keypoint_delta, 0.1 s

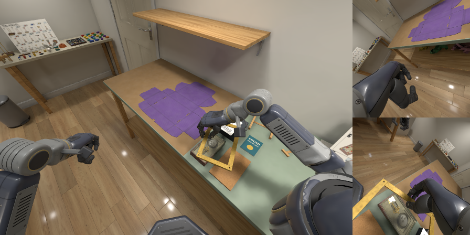R 134 474 333, 3 100 -1, -92 3 40, 11, tips 15 40 125, 23 66 128, 4 66 127, -9 32 68, -20 34 62. L -309 475 249, 0 100 0, 2 0 -100, 9, tips 18 -30 107, 18 -64 108, 7 -44 74, -10 -40 66, -22 -39 59. Base. Camera 618, 0 74 68, 100 0 0

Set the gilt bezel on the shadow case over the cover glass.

R500500500490500505510499496t501514495i499493499m500493497r500500500l501500500 L500500500500500496500500505t500500500m500500500r500500500l500500500 B500500494
